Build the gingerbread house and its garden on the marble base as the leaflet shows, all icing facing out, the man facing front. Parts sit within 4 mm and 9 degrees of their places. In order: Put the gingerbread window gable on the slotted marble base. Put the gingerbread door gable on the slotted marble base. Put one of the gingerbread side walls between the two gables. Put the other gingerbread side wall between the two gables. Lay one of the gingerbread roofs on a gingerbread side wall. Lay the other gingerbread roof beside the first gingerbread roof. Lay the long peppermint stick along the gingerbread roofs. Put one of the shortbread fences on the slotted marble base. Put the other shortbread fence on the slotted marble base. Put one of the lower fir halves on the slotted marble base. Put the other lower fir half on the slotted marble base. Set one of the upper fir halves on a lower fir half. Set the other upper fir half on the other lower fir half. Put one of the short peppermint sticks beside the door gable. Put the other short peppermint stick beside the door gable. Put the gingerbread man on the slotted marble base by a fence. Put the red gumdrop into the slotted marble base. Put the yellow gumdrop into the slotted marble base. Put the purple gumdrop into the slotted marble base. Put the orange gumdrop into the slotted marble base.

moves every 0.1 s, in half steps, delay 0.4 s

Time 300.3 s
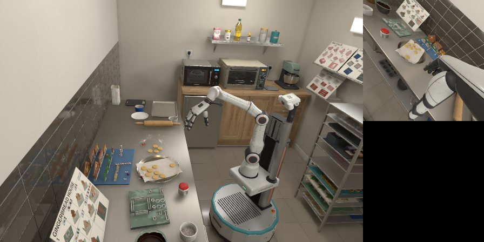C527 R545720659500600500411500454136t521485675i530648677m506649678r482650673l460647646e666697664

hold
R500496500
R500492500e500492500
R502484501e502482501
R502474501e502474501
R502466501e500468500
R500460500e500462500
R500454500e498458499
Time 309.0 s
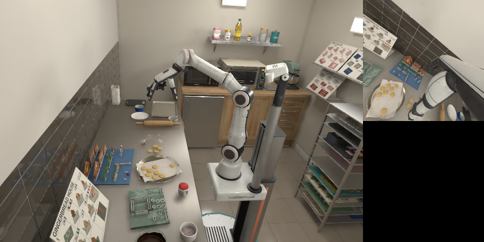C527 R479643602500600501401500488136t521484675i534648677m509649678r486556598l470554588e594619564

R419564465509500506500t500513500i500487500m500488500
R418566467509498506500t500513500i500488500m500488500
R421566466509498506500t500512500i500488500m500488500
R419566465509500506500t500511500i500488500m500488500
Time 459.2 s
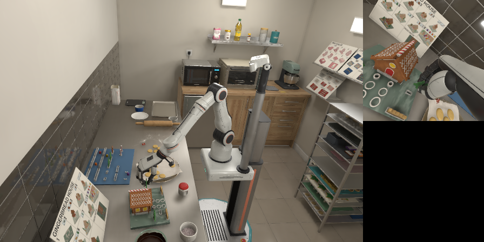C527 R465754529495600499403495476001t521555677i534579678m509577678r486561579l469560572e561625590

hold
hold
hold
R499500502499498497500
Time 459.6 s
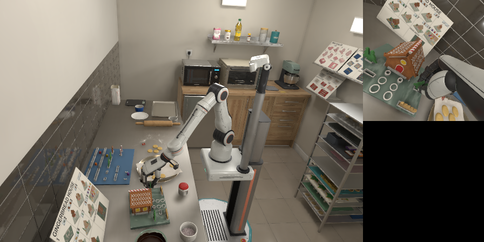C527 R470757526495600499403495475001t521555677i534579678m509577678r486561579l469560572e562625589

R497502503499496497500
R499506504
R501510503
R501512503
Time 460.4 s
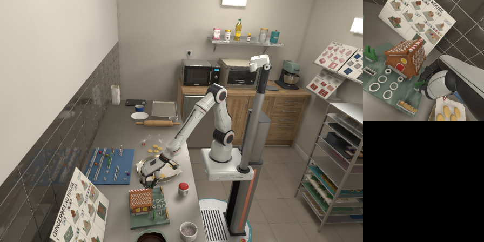C527 R469759526497600499404497474001t521555677i534579678m509577678r486561579l469560572e561625588

Rt500508498i499496499m500496499
Rt500503499i500499499m500499499
Rt500499500i500501500m500501500
Rt500499500i500502500
Rt500498500i500502500m500502500
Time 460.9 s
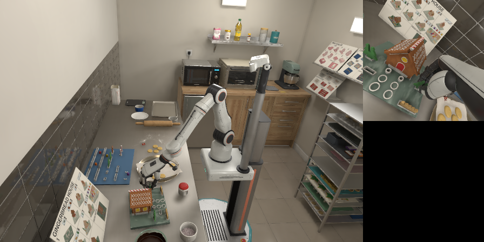C527 R469760526497600499404497474001t521555677i534579678m509577678r486561579l469560572e560626587

Rt500498500i500503500m500503500
Rt500495500i500505500m500506500r500499502l500499502
Ri500503500l500500504
Rt500497500r500497508l500498505
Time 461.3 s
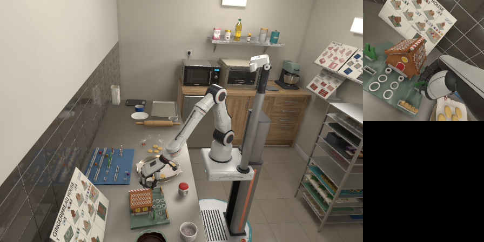C527 R469761526497600499404497474005t521553677i534580678m509578678r486561579l469560572e560626587

Rr500498505l501497508
R501496503r500496506
R501484503r500497505l501499503
R501472503l501500502
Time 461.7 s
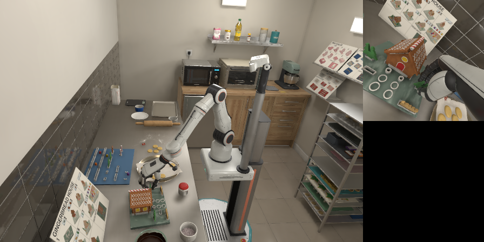C527 R469761526497600499404497474014t521549677i534584678m509584678r486560583l468559576e560626587

R502462501r500500503l501500502
R504458501r500501502
R501460503r500501502l500499502
R501468503r500501502
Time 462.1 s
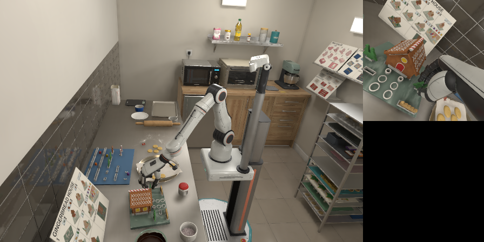C527 R469759526497600498404497474014t521549677i534584678m509584678r486555590l469556582e561625588

R501482503
hold
Rl501500500
hold
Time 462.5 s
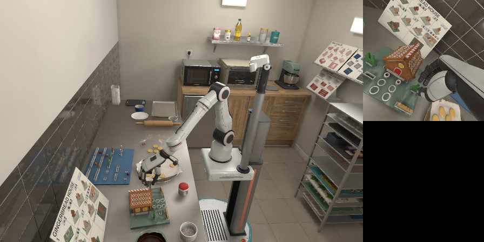C527 R469750526497600498404496474015t521549677i534584678m509584678r486556592l470556584e565624591

hold
hold
hold
R500498504
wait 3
Rt500498500i500503501m500499499
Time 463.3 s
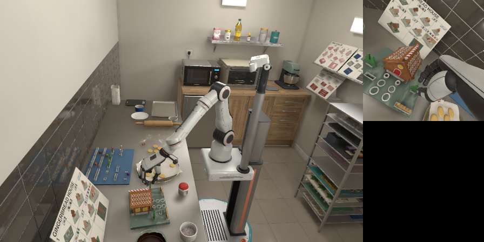C527 R469749526497600499404497474015t521549677i534584678m509584678r486557593l470555585e566623592

Rt500485503i500519504m499490492
Rt500464503i497538504m498475465
Rt500446499i493552499m500476441
Rt501455497i490541496m501491443
Rt501471496i492526494m502501467
Rt500487497i494511497m501502489
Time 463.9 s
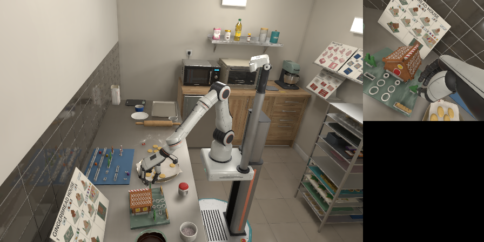C527 R469749526497600499404497474019t521545678i534590680m508582676r486557593l470555585e566623592

Rm500501495
hold
hold
R488498513500502500500t500506501i500496501m500500499
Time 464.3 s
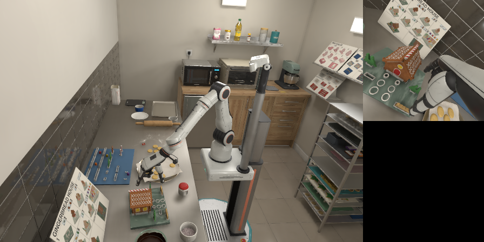C527 R469749526497600499404497474092t522489677i524644678m509561611r486557593l470555585e566623592

R473496524500506500500t500511501i500490501
R455496536497510501500t500512501i500487501
R443494546499510502500t500513500i500490499
R435496554499510502500t500512500i500491499
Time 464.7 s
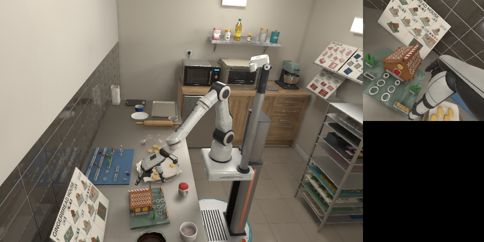C527 R469749526497600499404497474099t521485675i521647677m509562606r486557593l470555585e566623592

R435494554499510502500t500512500i500488500
R435494554501510503500t500513500i500486500
R434494551501508503500t500512500i500487500
R434494553501508503500t500511500i500488500
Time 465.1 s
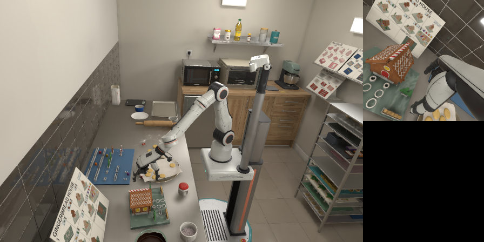C527 R460749533497600498402496479078t521498677i521633678m509562606r486557593l470555585e562624592

R434494553501506503500t500510500i500488500
R433494555501504503500t500509500i500488500
R434494553501504503500t500509500i500488500
R433494555t500509500i500489500
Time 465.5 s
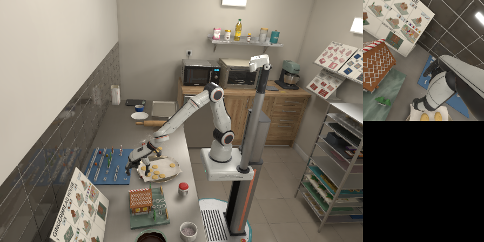C527 R445748545496600498401496486054t521514677i522617678m509562606r486557593l470555585e556626593

R434494553499502502500t500510500i500489500
R434494553499504502500t500511500i500488500
R436496552t500511500i500489500
R434496553500502504500t500511500i500495500
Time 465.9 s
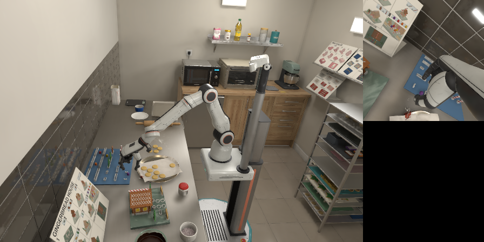C527 R430748556496600499401496490035t521526677i522603678m509562605r486557594l470555585e547629594

R434496553500504504500t500501499i500498499
R434496553t500504499i501494499m500500498r500501498l500500498
R434496553501504503500t500503500i500499500m500501500r499500500l500501500
R437496550501506503500t500503501m500500501l500500501
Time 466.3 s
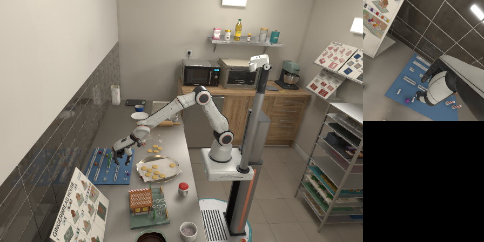C527 R414748568496600499400496492013t521540677i522587678m509562605r486557594l470555585e536635597

R438494548499506502500t500503501m500500501l500500501
R451496541499504502500t500501499i500498499
R467496528500504504500t500502500i499500500
R484496513
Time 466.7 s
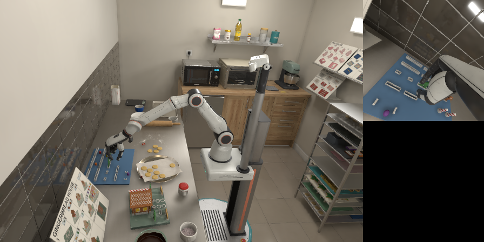C527 R399747580496600499400496494007t522545676i523584678m509562605r486557593l470556584e527643600

R497496503i500502501
hold
hold
hold
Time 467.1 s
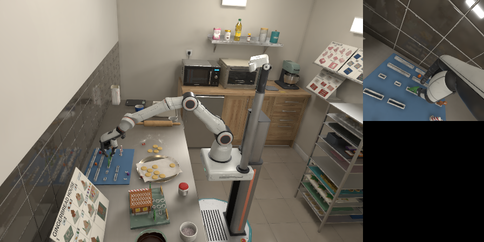C527 R390747587495600499400495497005t522547676i522584677m509562605r485557593l469556585e522647602

hold
R503498499
hold
R503498499
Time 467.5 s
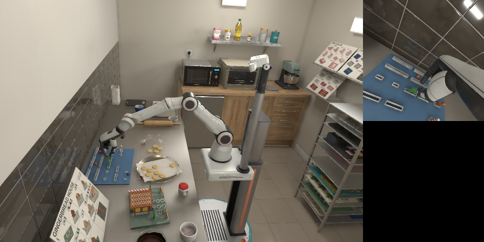C527 R389747587494600499400494498005t522547677i522586678m509562605r485557593l469556585e522647602

hold
hold
hold
R504514501
R504532501
